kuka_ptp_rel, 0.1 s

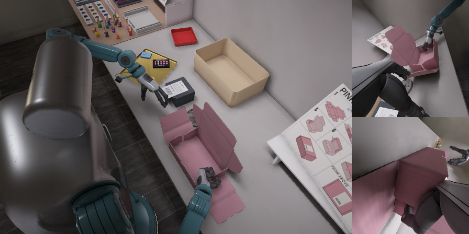R joints 10 38 -34 106 41 -20 -85, 492 -161 38, 88 -2 -47, -1 100 -7, 0, tips 19 34 107, 20 48 107, 6 45 62. L joints 36 76 -49 119 98 -37 -30, 401 241 136, 1 -22 -97, -57 80 -19, 96, tips 16 12 123, 21 -105 124, 4 -104 126. Torso joints 303. Base. Camera 135 -437 1030, 28 51 -81, 88 -48 1

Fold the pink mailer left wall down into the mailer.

; hold
